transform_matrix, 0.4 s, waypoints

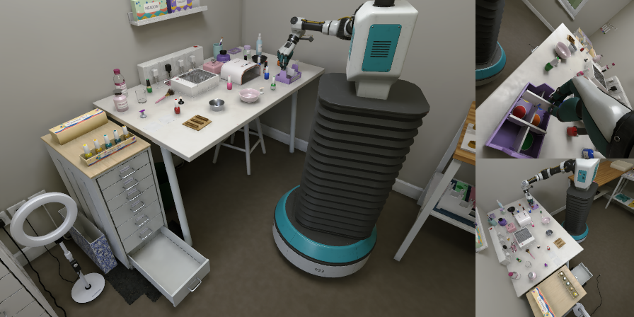R 377 -560 819, 9 2 -100, 41 91 6, 0, tips 15 40 125, 24 54 126, 6 55 125, -10 43 56, -22 42 51. Base. Camera 203 1158 1456, 20 -76 -62, -96 -27 1
matrix: -0.906 0.414 0.088 0.377 0.418 0.908 0.022 -0.560 -0.071 0.057 -0.996 0.819; gripper: 0.000; thumb: 0.015 0.040 0.125; index: 0.024 0.054 0.126; middle: 0.006 0.055 0.125; ring: -0.010 0.043 0.056; little: -0.022 0.042 0.051
base: 0.000 0.000 0.000

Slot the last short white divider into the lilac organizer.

matrix: -0.907 0.416 0.068 0.376 0.418 0.908 0.027 -0.561 -0.051 0.053 -0.997 0.812; thumb: 0.016 0.050 0.122; index: 0.023 0.048 0.124; middle: 0.006 0.051 0.123
